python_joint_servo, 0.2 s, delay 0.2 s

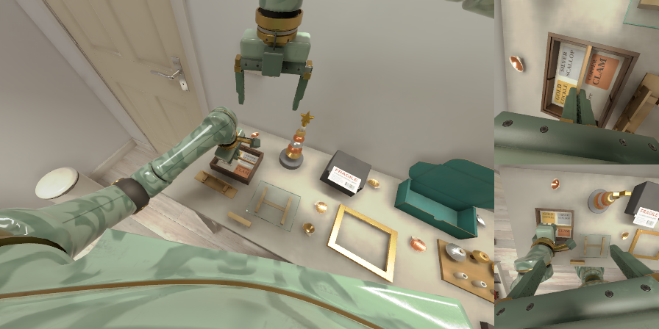R joints 118 7 -97 83 -101 107 -140, 445 22 323, 0 0 -100, 0 -100 0, 110. L joints 36 20 -42 106 73 -125 -15, 470 116 59, 27 -8 -96, -92 27 -28, 3. Torso joints 378. Base. Camera 121 13 552, 54 10 -84, 18 -98 0
right.servo_j([2.062, 0.115, -1.701, 1.447, -1.762, 1.873, -2.439])
right.gripper.move(0.110)
left.servo_j([0.634, 0.352, -0.739, 1.858, 1.269, -2.173, -0.270])
left.gripper.move(0.003)
torso.move(0.378)
base.move(0.000, 0.000, 0.000)

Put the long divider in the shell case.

right.servo_j([2.062, 0.113, -1.702, 1.445, -1.762, 1.874, -2.440])
left.servo_j([0.623, 0.357, -0.741, 1.857, 1.252, -2.151, -0.285])
left.gripper.move(0.000)
